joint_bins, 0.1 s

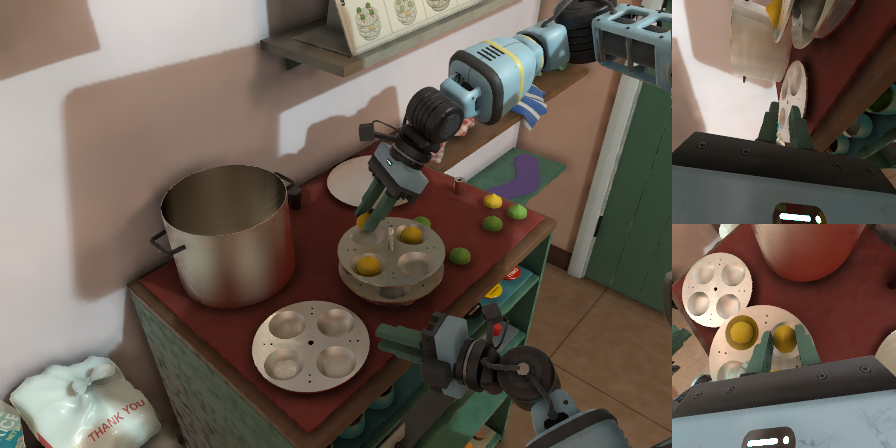R joints 100 63 -100 111 69 -41 18, 524 -255 118, 45 35 -82, 61 -79 0, 31. L joints 17 3 -52 104 -61 -44 -29, 436 -47 62, 95 -23 -19, -18 5 -98, 16. Torso joints 468. Base. Camera 304 495 699, 28 -75 -60, -95 -32 -4

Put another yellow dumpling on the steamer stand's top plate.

127 128 128 128 126 129 128 70 128 128 128 128 128 128 128 36 128 128 128 128
